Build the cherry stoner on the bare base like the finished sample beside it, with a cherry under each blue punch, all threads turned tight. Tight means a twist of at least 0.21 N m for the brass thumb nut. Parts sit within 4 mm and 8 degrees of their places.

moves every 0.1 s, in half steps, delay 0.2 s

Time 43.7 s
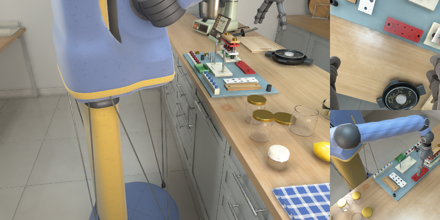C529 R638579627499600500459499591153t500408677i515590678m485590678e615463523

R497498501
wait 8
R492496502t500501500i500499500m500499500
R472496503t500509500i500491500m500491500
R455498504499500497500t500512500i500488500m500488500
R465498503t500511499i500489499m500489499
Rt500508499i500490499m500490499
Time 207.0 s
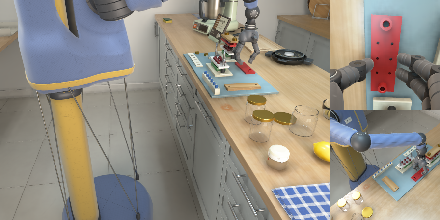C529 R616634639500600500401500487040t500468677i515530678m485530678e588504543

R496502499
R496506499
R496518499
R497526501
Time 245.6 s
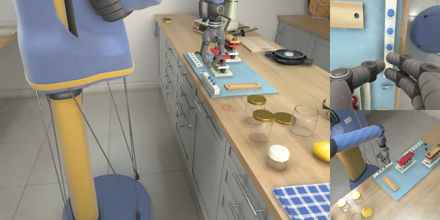C529 R558620589500600501401500490005t500486676i515513678m485513678e585488495

R490544486500510500500i500504500
R494536491
hold
R497500501
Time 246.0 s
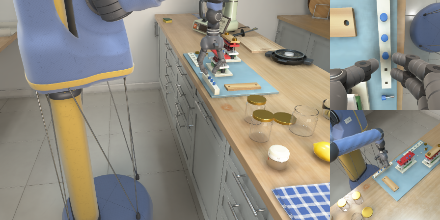C529 R557629586500600500400500496022t500478677i515521678m485521678e587495495

hold
hold
R498486511500484500500t500501500i500499500m500499500e497488505
R499474521500466500500
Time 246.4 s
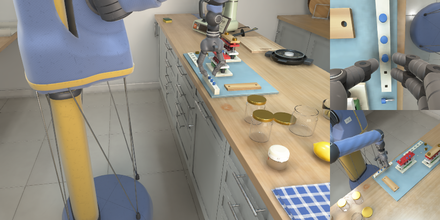C529 R557630586500600500400500496022t500477677i515522678m485521678e587495495

R497474534498446499500
R495484540498430499500e499484538
R496490546500422500500e500486540
R496494546500422500500e501490539
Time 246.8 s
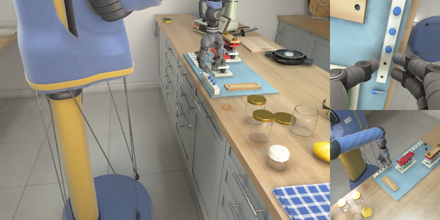C529 R557626592500600500409500458020t500478677i515521678m485520678e586490502

R498498544500422500500e500492543
R498500544500420500500e499496545
R498502547500420500500e500496543
R496506546500420500500e499498545
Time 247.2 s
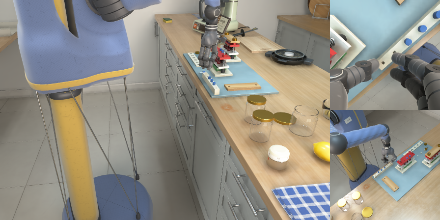C529 R557625602500600500449500414020t500478677i515521678m485520678e586487513

R496508546500420500500e499498545
R496510546501420498500e498500547
R496514546501422498500e498500547
R496518543500424500500e498504547
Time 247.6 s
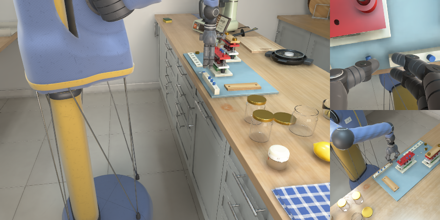C529 R557627611500600499500499400020t500478677i515521678m485520678e585486521

R499524535500436500500e500512540
R497530527500452500500e502518533
R498524513501474498500e503516517
R498512503
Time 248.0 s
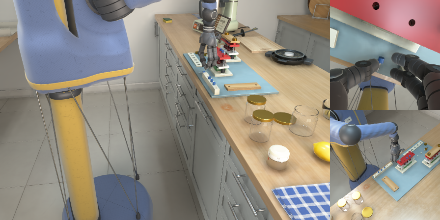C529 R557633620500600499553499415020t500478677i515521678m485520678e585487535

R497502501
hold
R496498502
hold
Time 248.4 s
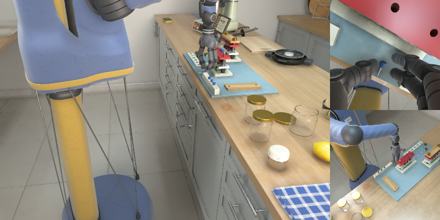C529 R557635620500600500556500417020t500478677i515521678m485520678e585488536

R497498501
hold
R496500499
R493502503
R493510503500498500500
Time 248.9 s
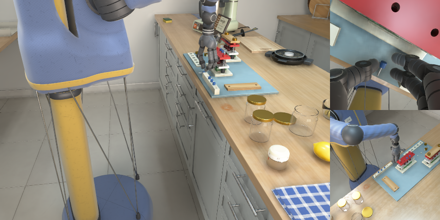C529 R557635620500600500556500417020t500478677i515521678m485520678e585488536

R496522502
R497524501500500500500
hold
hold
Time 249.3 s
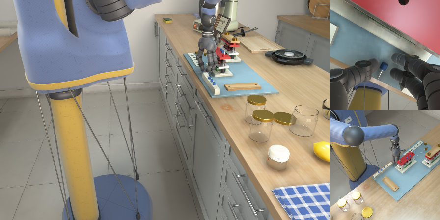C529 R556639621500600500557500418020t500478677i515521678m485520678e585491537

hold
Rt500506500i500495500m500495500
hold
Rt500506500i500495500m500495500
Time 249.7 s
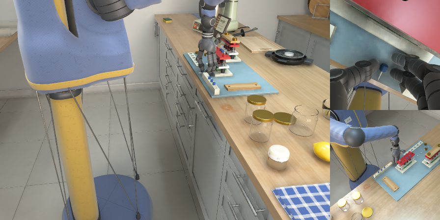C529 R556640621500600500557500418018t500480677i515520678m485520678e586492537

Rt500506500i500495500m500495500
Rt500506500i500495500m500495500
Rt500506500i500495500m500495500
Rt500500499i500495500m500499500
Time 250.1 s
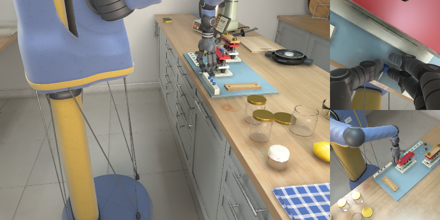C529 R556640621500600500557500418004t500487677i515513678m485514679e586492537

Ri500495500
Rt500504498i500499499m500496498
Rt500508498i500498499m500494498
Ri500499499
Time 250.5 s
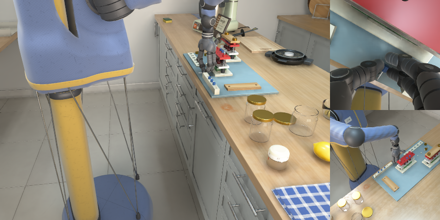C529 R556640621500600500557500418001t500487676i515508678m485514679e586492537

Rm500494498
Rm500493497
hold
hold
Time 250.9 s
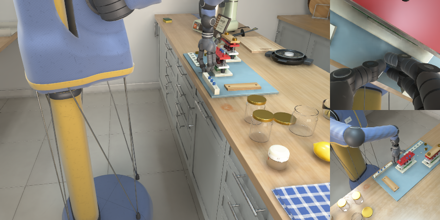C529 R556640621500600500557500418000t500490676i515508677m485514679e586492537

R494500501500486500500
R494500501500474500500
R492498502500468500500
R490498501500466500500
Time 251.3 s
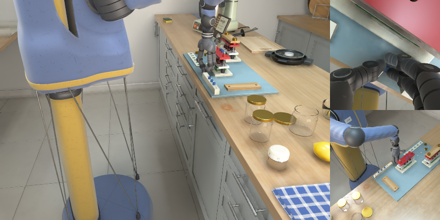C529 R556640621500600500564500424000t500491676i515508677m485514679e586492537

R490500501500464500500e496490507
R490500501500464500500
R490498501498464499500
R493498500498464499500
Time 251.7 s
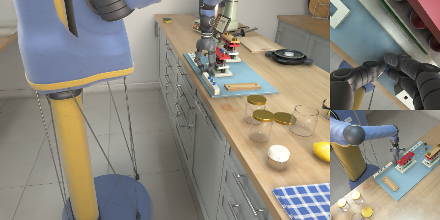C529 R555640621500600500582500443000t500491676i515508677m485514679e584489539

R493500500500466500500
R490500501500466500500
R490500501500466500500
R490500501500466500500
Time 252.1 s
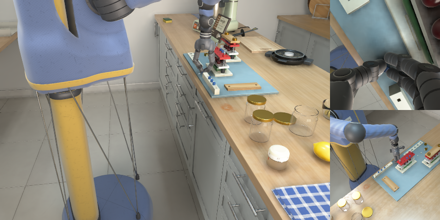C529 R553640621500600500594500467000t500491676i515508677m485514679e584487541

R490500501500464500500e496492507
R490500501500464500500
R491498499500466500500
R491500499500470500500
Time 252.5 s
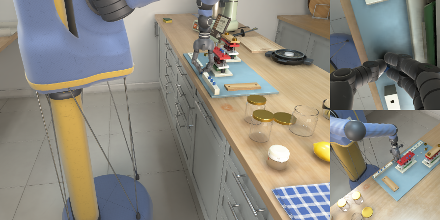C529 R552640621500600500600500490000t500491676i515508677m485514679e583486542

R493500500500482500500
hold
R497500501
hold
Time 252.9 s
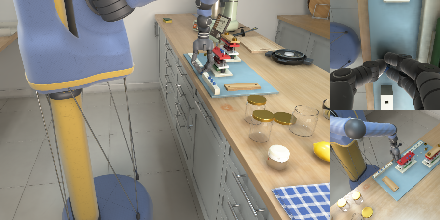C529 R551640620500600500600500508000t500491676i515508677m485514678e582484543

Rt500502499m500495498
Rt500501500m500498500
Rt500499500i500501500m500501500
Rt500498500i500503500m500502500
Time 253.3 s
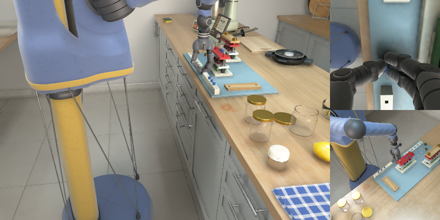C529 R551640620500600500600500508000t500491676i515508677m485514679e582484543

Rt500496500i500504500m500503500
Rt500495500i500505500m500504500
Rt500487500i500511501m500510500
Rt500489500m500509499
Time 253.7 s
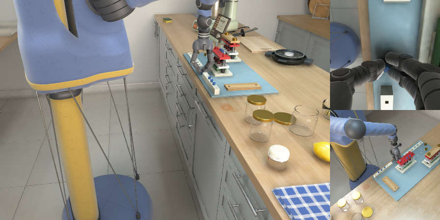C529 R551640620500600500600500508003t500488676i515510677m485517679e582484543

Rt500493500
Rm500501499
Ri500502500m500497500
Ri500501500m500496500
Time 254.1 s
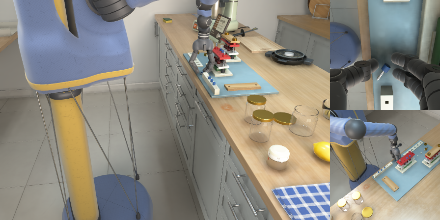C529 R551640620500600500600500508024t500477676i515520678m485526678e582484543

R497496501
R497488501
R497482501
R497474501
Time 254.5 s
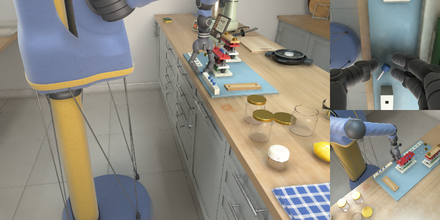C529 R551639620500600500600500508022t500477677i515521678m485522678e582484542

R496472502
R498480503
R499492502
hold
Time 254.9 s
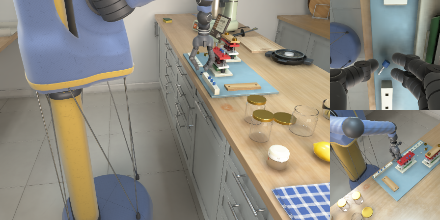C529 R551635620500600500600500508022t500477676i515521678m485522678e581480541

hold
R497470501
R496438499e483454482
R494410501
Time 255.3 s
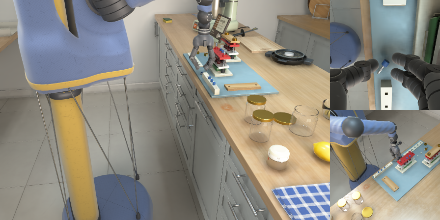C529 R551632620500600500600500508022t500477676i515521678m485522678e580479540

R494392501
R497382501
R499386502e466432461
R499410502
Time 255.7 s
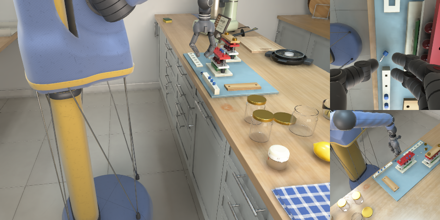C529 R551610620500600501600500508022t500477676i515521678m485522678e574463532

R498434503
R496468502
R499488502
hold
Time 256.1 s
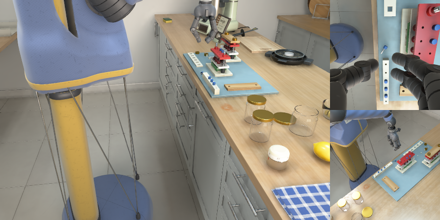C529 R551596620500600501600500508022t500477676i515521678m485522678e569454527

hold
Ri500501500
Rt500490503i500510503m500510503
Rt500472507i500532506m500528506
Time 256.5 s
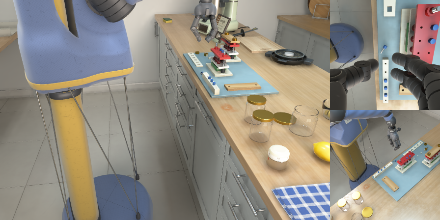C529 R551596620500600500600500508022t500477676i515521678m485522678e569454527

R496498502t500446504i500548504m500551504
Rt500443497i500557497m500553498
Rt500461494m500538495
Rt500480494i500523494m500523494
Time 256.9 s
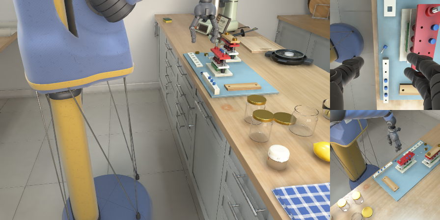C529 R551596620500600500600500508117t500428682i515568684m485567684e569454527

Rt500491497i500508497m500511497
hold
R497496501500502500500t500503500i500497500m500496500
R497492501500514500500t500513500i500488500m500488500
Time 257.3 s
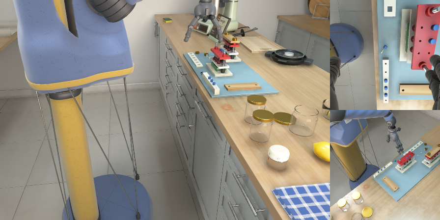C529 R551596620500600500600500508153t500408677i515590678m485589678e569454527

R497488501500528500500m500488500
R497492501500538500500t500510499i500490499m500490499
R499498502500544500500t500508499i500490499m500489499e506508499
R498502503500546500500t500507500i500489500m500489500
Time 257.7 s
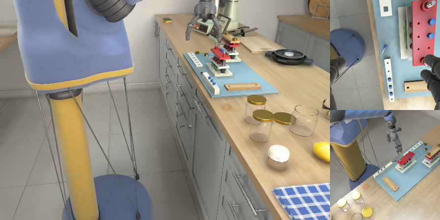C529 R551594620500600500599500489134t500420677i515577678m485576678e570455526

R496502502500546500500t500506500i500488500m500488500
R497504501500546500500t500507500i500487500m500487500
R497504501500546500500t500507500i500488500m500488500
R497506501500546500500t500508500i500488500m500488500
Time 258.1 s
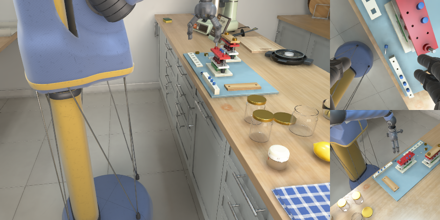C529 R551595620500600500591500459114t500428677i515565678m485564678e571456526

R497506501498546499500t500508500i500488500m500488499e508514503
R499508502499544497500t500509500i500488496m500488494
R497508501501544498500t500510500i500488491m500488489
R497508501500546500500t500510500i500487483m500487484
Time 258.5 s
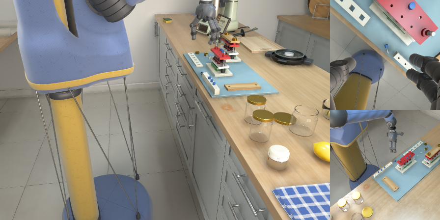C529 R552597620500600500568500427086t500439677i515548677m485547676e573460526

R497508501500546500500t500510500i500488486m500489488e509516501
R499508502500546500500t500512493i500489491m500489493e508514498
R497508501500546500500t500512488i500490497m500490498e509518497
R497510501500544500500t500512484m500494499e511520498
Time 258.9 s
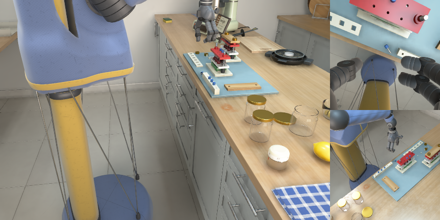C529 R552600620500600500538500408057t500452675i515532661m485531661e575464526

R497510501501544498500t500512488i500495500m500495500e511520498
R497510501501546498500t500509493i500495500m500496500e511520498
R497510501500546500500t500507498e511520498
R499512502500546500500t500505500e513522499
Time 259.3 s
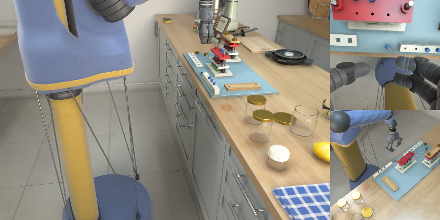C529 R552602620500600500504500400034t500468659i515524660m485524660e577467526

R499512502500546500500t500505500e513522499
R497512501500544500500e510522499
R496512502500546500500t500504499i500499499m500498499e510522499
R496512502501546498500t500501500i500500501m500499500
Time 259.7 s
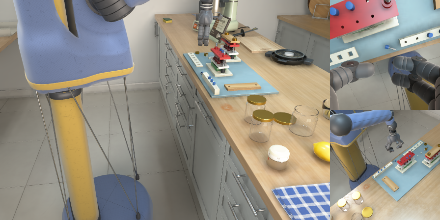C529 R552605620500600500469500405026t500474659i515522660m485522660e579471527

R497512501501546498500t500502499i500498499m500498499
R497512501500544500500t500502500i500500501m500501500
R499512502500544500500
R497514501500546500500t500501501e509520501
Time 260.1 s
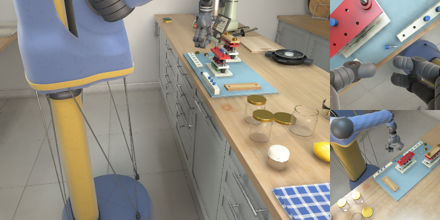C529 R552608620500600500438500422022t500476658i515521660m485521659e581476527

R497514501500546500500e507518500
R497514501500546500500e509524501
R497516501500546500500e510524499
R499516502501544498500
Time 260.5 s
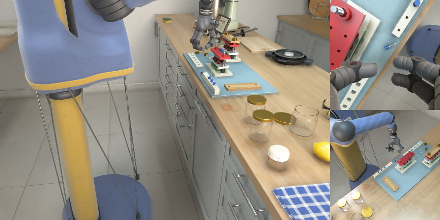C529 R552612620500600500415500448022t500477659i515521660m485522660e582480527

R499516502501544498500
R497516501500546500500
R497518501500546500500
R497518501500546500500e508522498
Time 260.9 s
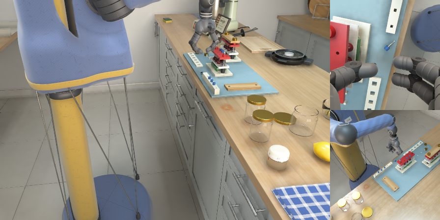C529 R553616620500600500403500476022t500477659i515521660m485522660e584483528

R497518501500546500500
R497520501500546500500
R499520502500546500500
R499520502501544498500
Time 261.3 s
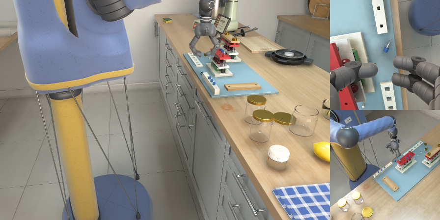C529 R553621620500600500401500516022t500477659i515521660m485522660e586490528

R497524501501544498500e508526498
R497528501500546500500e508530503
R499528502500546500500e509532501
R497534501500546500500e510536499
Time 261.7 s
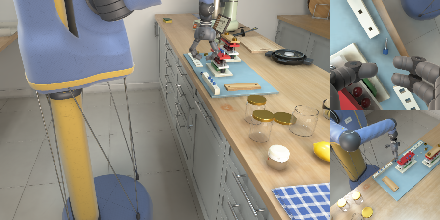C529 R553626620500600500411500545022t500477659i515521660m485522660e587494529

R497540501500544500500
R497546501501534498500
R497544501501524498500
R497528501
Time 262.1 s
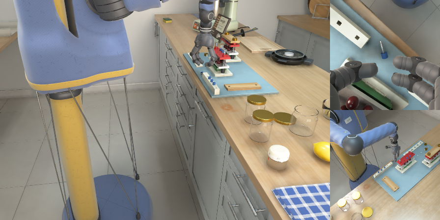C529 R553636620500600500433500574022t500477659i515521660m485522660e590504530

R497508501500504500500
hold
hold
R497500501
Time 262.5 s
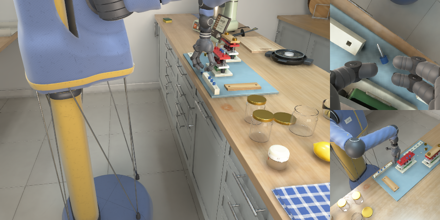C529 R553640620500600500438500578022t500477659i515521660m485522660e590507531

R498504499500502500500
R498518499
R498530499
R497522501
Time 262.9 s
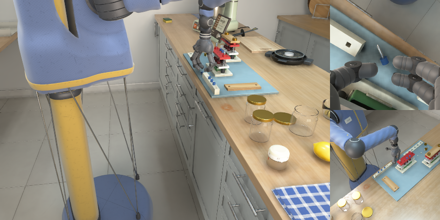C529 R553641620500600500438500579022t500477659i515521660m485522660e590508531

hold
hold
hold
R497498501
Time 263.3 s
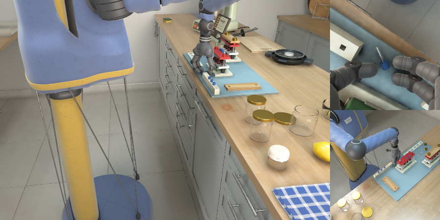C529 R553645619500600500438500579022t500477659i515521660m485522660e591511531

R497500501
hold
R497500501
hold
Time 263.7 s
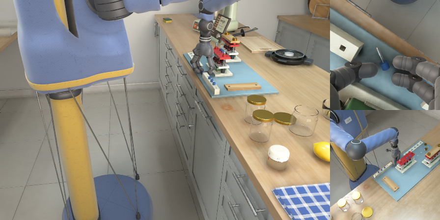C529 R553645619500600500438500579022t500477659i515521660m485522660e591511531

R497500501
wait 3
Ri500501500
hold
hold
Rt500505500i500495500m500496500
R497500501501500498500
Rm500496500
Rt500503500i500495500m500496500
Rm500496500
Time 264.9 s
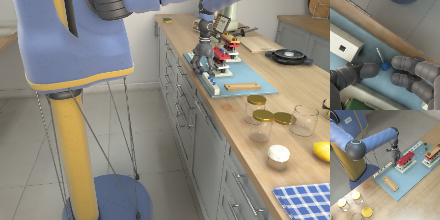C529 R553646619500600500438500579015t500481658i515518660m485519660e591512531

Rt500503500i500496500m500496500
Rt500503500i500496500m500496500
Rt500499500i500500501m500496500
Rm500496500
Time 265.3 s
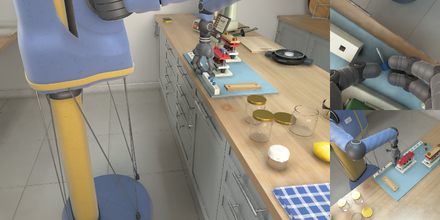C529 R553646619500600500438500579008t500484658i515514660m485514660e591512531

Rm500496500
R497498501m500496500
Rt500501500i500499500m500501500
Rt500503499i500498499m500500499
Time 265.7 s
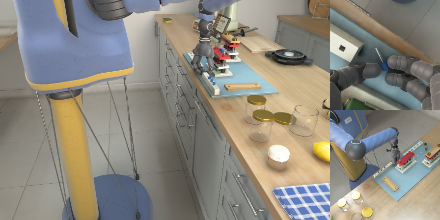C529 R553645619500600500438500579006t500483658i515513660m485510660e591512531

Rt500504498i500497499m500500499
hold
R496494502t500503499i500497499m500498500
R496488502498500499500
